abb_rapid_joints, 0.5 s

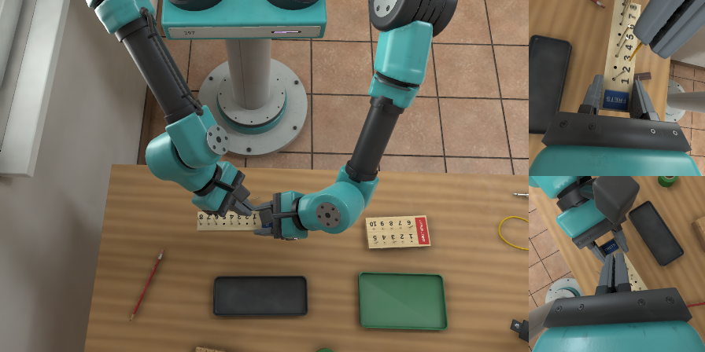R joints -18 46 84 27 26 -76, 729 8 185, 36 60 -71, 90 -42 11, 2. L joints 2 55 83 -141 -50 -120, 741 48 108, 0 -75 -66, -100 0 0, 42. Camera 901 49 972, -29 0 -96, 1 100 0
T_ROB_R: MoveAbsJ [-17.5,45.5,84.5,26.8,25.6,-76.1], vmax, fine, tool0;
T_ROB_R: g_MoveTo 1.8;
T_ROB_L: MoveAbsJ [2.3,55.3,82.7,-141.1,-50.4,-119.8], vmax, fine, tool0;
T_ROB_L: g_MoveTo 41.8;

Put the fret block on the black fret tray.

T_ROB_R: MoveAbsJ [-14.7,44.2,85.4,27.0,25.9,-79.7], vmax, fine, tool0;
T_ROB_R: g_MoveTo 3.3;
T_ROB_L: MoveAbsJ [2.3,55.2,82.8,-141.0,-50.5,-120.0], vmax, fine, tool0;
T_ROB_L: g_MoveTo 31.8;
